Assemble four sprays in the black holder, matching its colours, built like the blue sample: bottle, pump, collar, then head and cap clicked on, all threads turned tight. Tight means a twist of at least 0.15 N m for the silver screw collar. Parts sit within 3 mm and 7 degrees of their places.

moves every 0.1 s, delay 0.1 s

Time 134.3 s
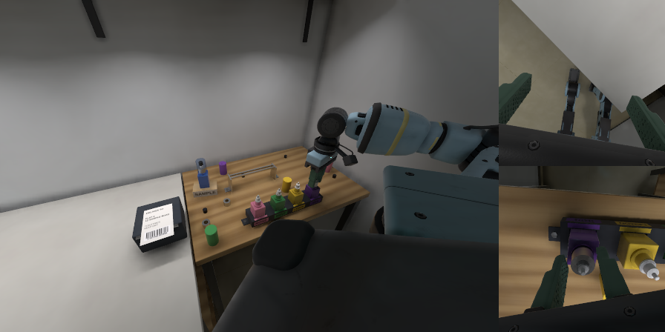C534 R559591364500600500426499432034e621536317 L418546244500600500554500584110e405506170 E443534

R500500500500500500466
hold
hold
hold
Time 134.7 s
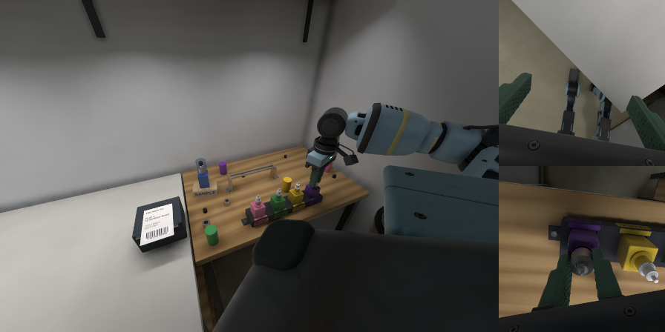C534 R559591364500600499427499432024e621536317 L418546244500600500554500584110e405506170 E443534

R500500500500504500500
R500500500500523500500e500501500
R500500500500543500500
R500501500500553500500e500499500
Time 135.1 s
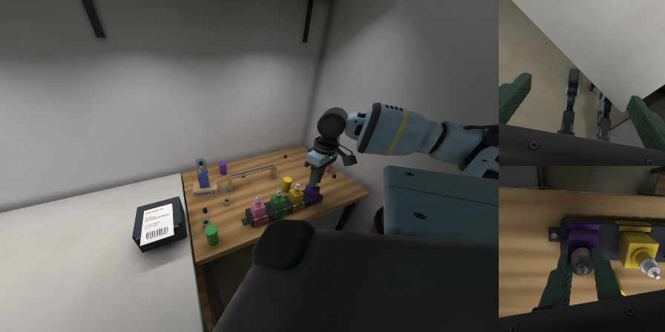C534 R559591363500600500413499451024e621535317 L418546244500600500554500584110e405506170 E443534

R500501500500555500500
R500501500500555500500e500499500
R500501500500555500500
R500501500500555500500
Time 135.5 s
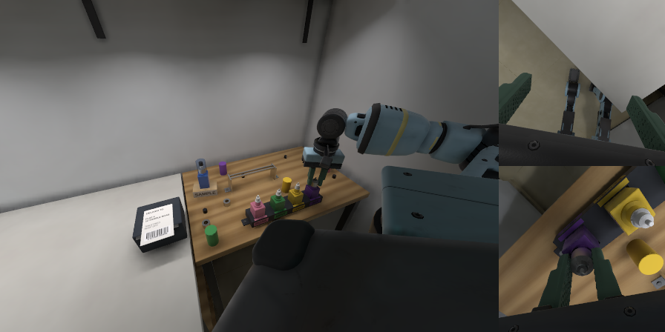C534 R559592364500600500405500530024e621535317 L418546244500600500554500584110e405506170 E443534

R501501500499555500500e499496500
R501501500499556500500
R501501500500556500500e500500500
R500501500500555500500
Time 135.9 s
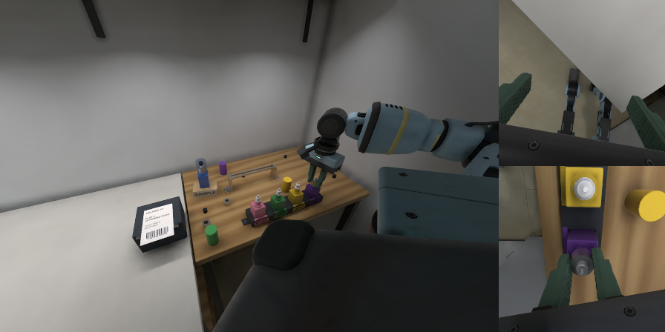C534 R559592363500600500457500590024e621533316 L418546244500600500554500584110e405506170 E443534

R500501500500555500500
R500501500500556500500e500499500
R501501500500556501500
R501501501500555501500
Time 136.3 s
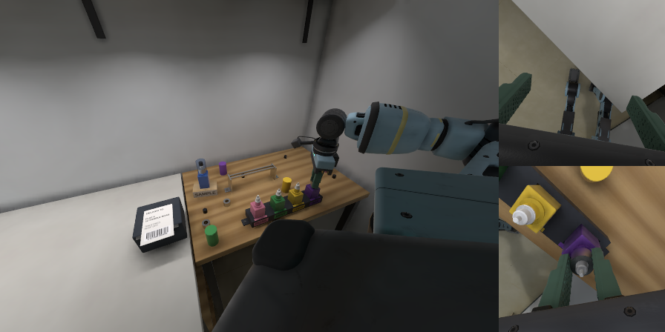C534 R559592363500600501538499592024e621532317 L418546244500600500554500584110e405506170 E443534

R500501500499555500500e499497501
R500501500500555500500
R501501500500555500500e499497500
R501501500500555500500
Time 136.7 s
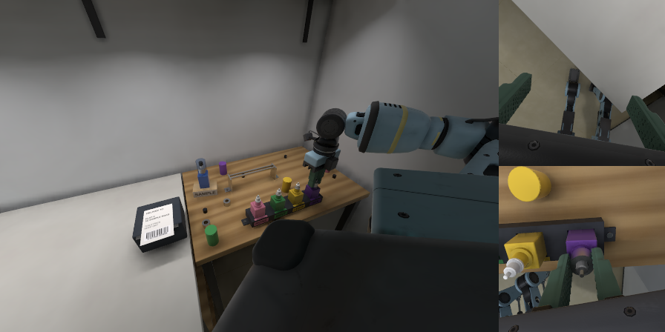C534 R559592363500600500594500535024e620531317 L418546244500600500554500584110e405506170 E443534

R501501500500555500500e500499500
R501501500500555500500
R501501500500554500500
R500501500500543500500e498496501
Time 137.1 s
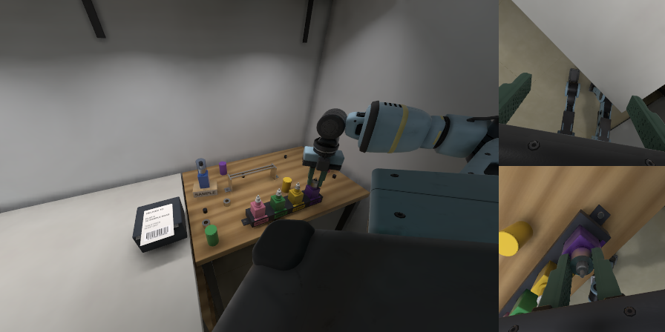C534 R559592363500600500589500455024e620529316 L418546244500600500554500584110e405506170 E443534

R500501500499530500500
R500501500499525500500
R500501500500523500500e500500500
R501501500500515500500
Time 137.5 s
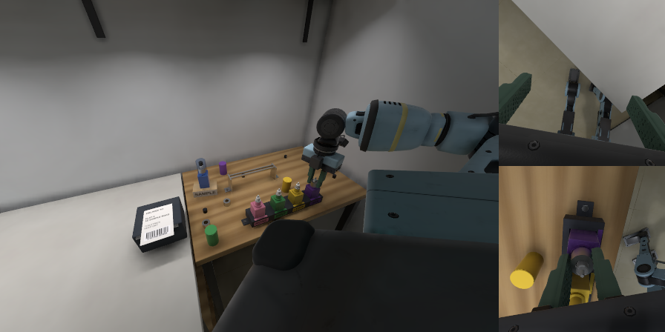C534 R559592364500600500561500421024e620528317 L418546244500600500554500584110e405506170 E443534

hold
R501500500
hold
R501500500500501499510
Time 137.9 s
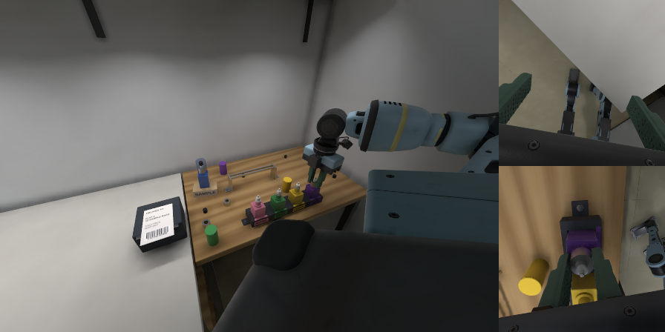C534 R559592363500600500554500416024e620528316 L418546244500600500554500584110e405506170 E443534

hold
hold
hold
R499499500
R499494500
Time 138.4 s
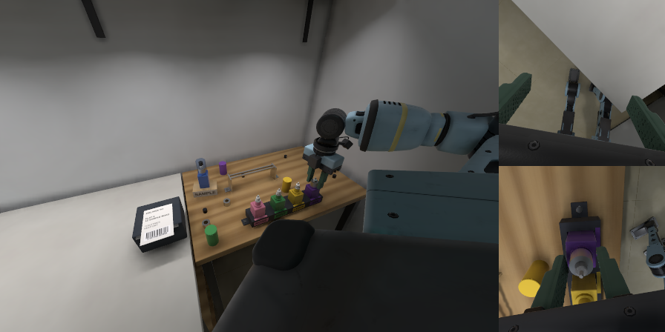C534 R559592363501600500553499415034e620528317 L418546244500600500554500584110e405506170 E443534

R498487500500499500500
R493478499500496500500
R485473498500492500510
R477475498500488500500e490505517
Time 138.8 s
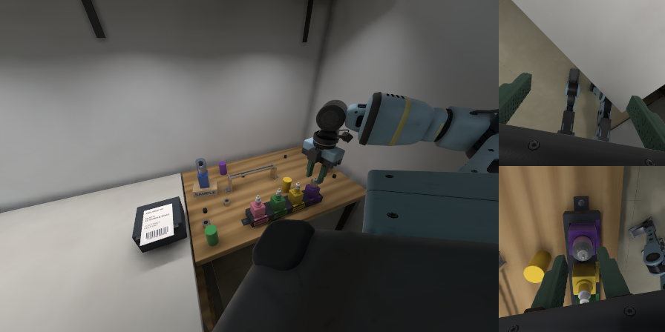C534 R556583363501600500558500419036e619528318 L418546244500600500554500584110e405506170 E443534

R471481498500485500500e486508523
R468488498500483500500e481508527
R466493497500482500500
R465497497500482500500
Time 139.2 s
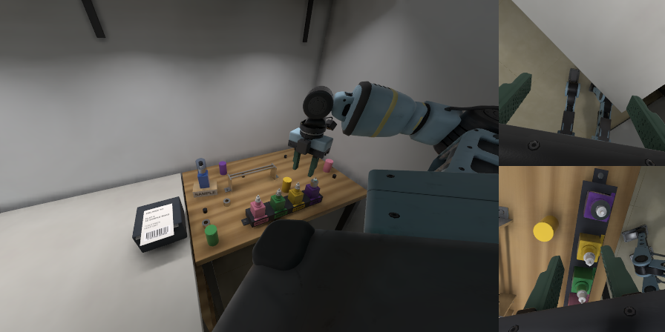C534 R542577362500600500576500436044e611531329 L418546244500600500554500584110e405506170 E443534

R466500497500482500500
R466503498500482500500
R466505498500482500500
R466506497500482500500
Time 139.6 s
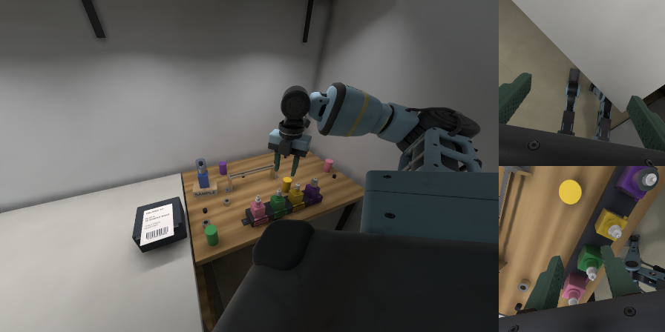C534 R527578361501600500591499458044e600535340 L418546244500600500554500584110e405506170 E443534

R466507497500482500500
R466509497500482500500
R466510497500482500500
R466511497500482500500
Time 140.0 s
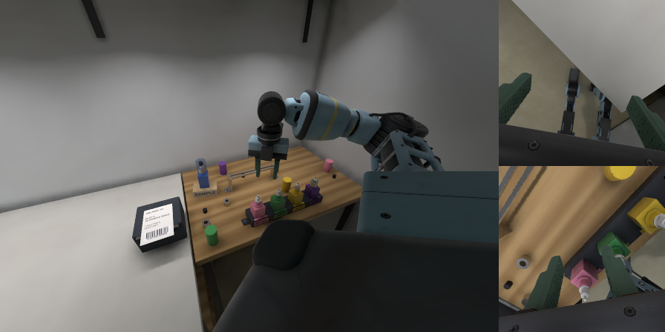C534 R513582360501600500599499485044e587541349 L418546244500600500554500584110e405506170 E443534

R466512498500482501500
R467514497500482501500
R466516497500482500500
R466518497501482500500e468511509
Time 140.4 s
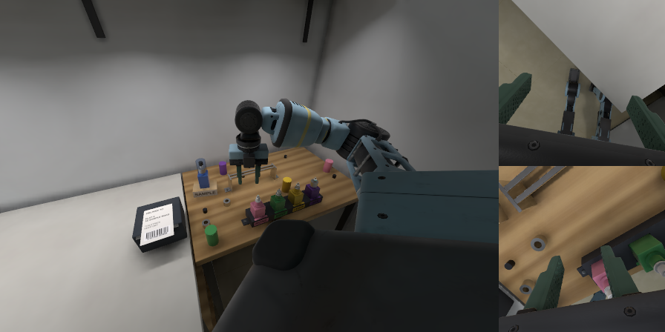C534 R498588359501600500599500512044e573548355 L418546244500600500554500584110e405506170 E443534

R466520498501483500500
R469521498500484500500
R473524497500486500500
R483521498500491501500
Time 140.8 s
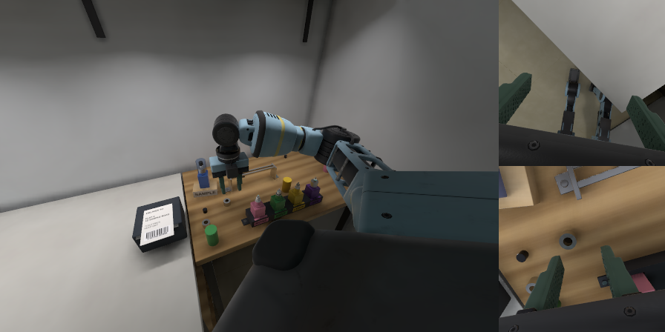C534 R484597358501600500594499535044e560553357 L418546244500600500554500584110e405506170 E443534

R492515499500495501500
R498508500
hold
hold
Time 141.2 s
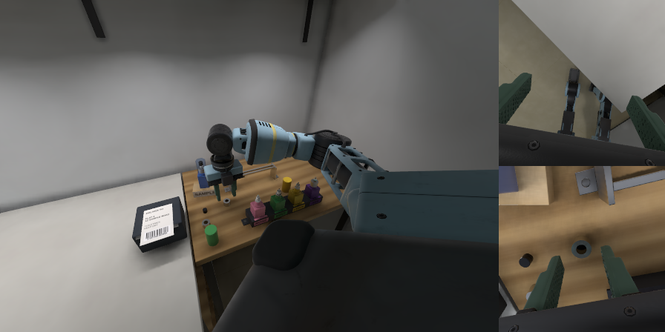C534 R482602357500600500592500539044e559555357 L418546244500600500554500584110e405506170 E443534

hold
R499502501
R499505501
R499512501
R500516500
R500516500
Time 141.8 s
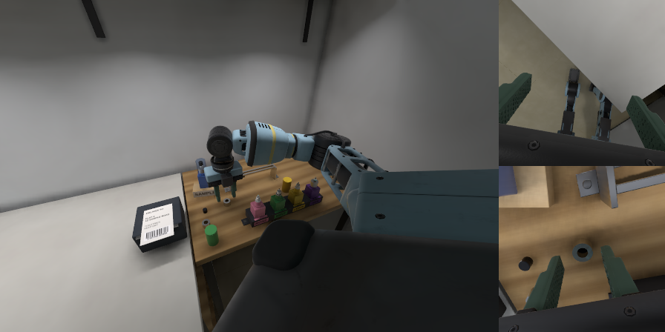C534 R482605358500600500592500539044e559556357 L418546244500600500554500584110e405506170 E443534

R500513500
R500508500
R500504500
hold
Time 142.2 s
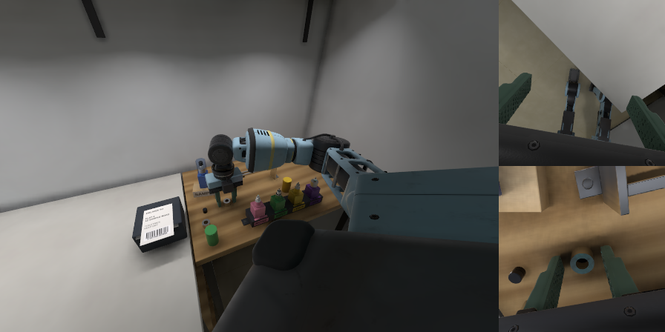C534 R482610358500600500592500539044e559557357 L418546244500600500554500584110e405506170 E443534

hold
R500499501500500500460
R500500501500500500460
R500500500500500500460
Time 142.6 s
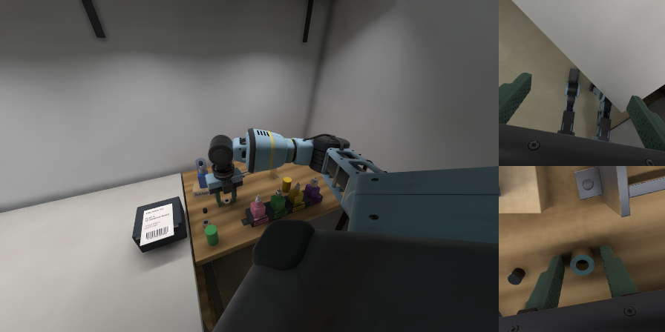C534 R482610358500600500592500539028e559557357 L418546244500600500554500584110e405506170 E443534

R500500500500500500472
hold
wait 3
R502494500
R505487501500498500500
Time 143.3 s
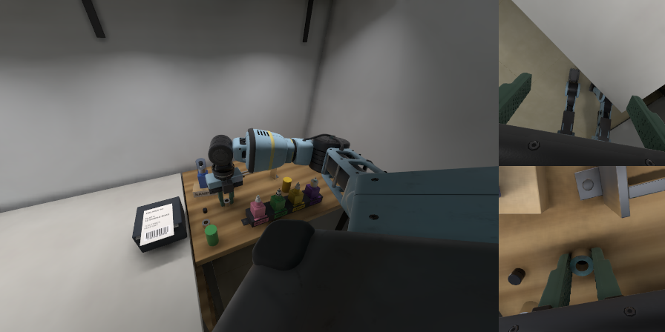C534 R482609358500600500592500540024e559557357 L418546244500600500554500584110e405506170 E443534

R513479505500494500500
R522473507500489500500
R531470508500486500500
R535471506500483500500
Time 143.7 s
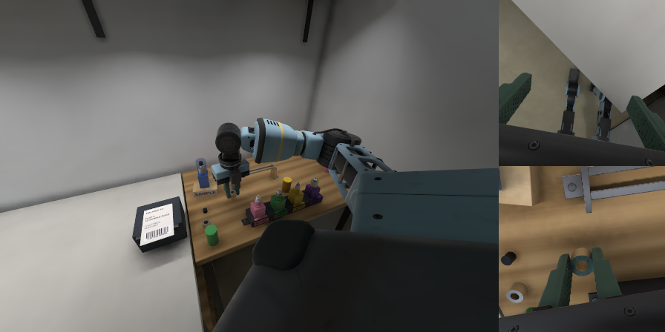C534 R491598360500600500585500552024e568552356 L418546244500600500554500584110e405506170 E443534

R536474503500482499500
R536476499500482499500
R535478495500482499500
R534481492500483500500
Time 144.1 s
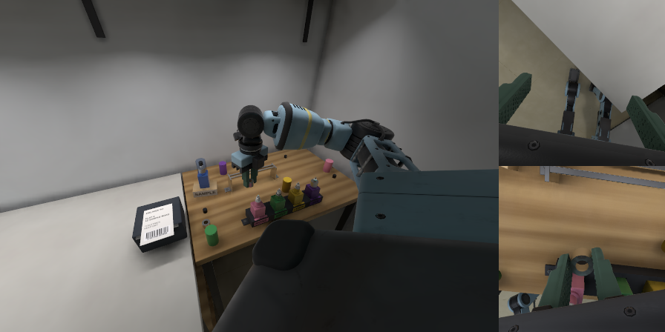C534 R507587360500600501568500574024e583544352 L418546244500600500554500584110e405506170 E443534

R533483487500483500500
R532484484500482499500
R529488482500483499500
R525492481499486500500e525491482
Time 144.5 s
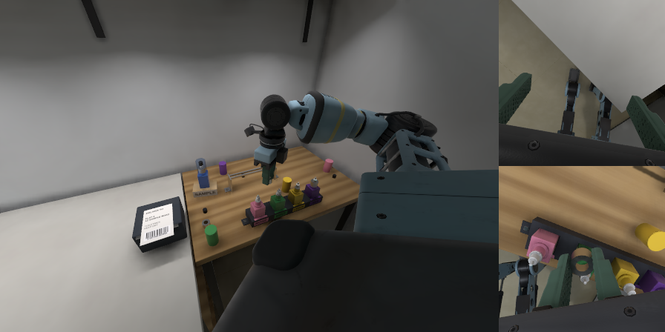C534 R520581354500600501546499589024e596537344 L418546244500600500554500584110e405506170 E443534

R517498485499490500500e519494486
R510502491500494500500e511496491
R504503496
R501501499
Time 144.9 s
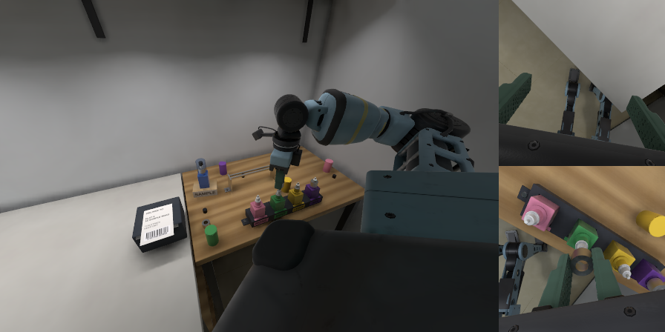C534 R525580349500600501537499593024e602535339 L418546244500600500554500584110e405506170 E443534

hold
hold
R500503501
R499505501
R499509501
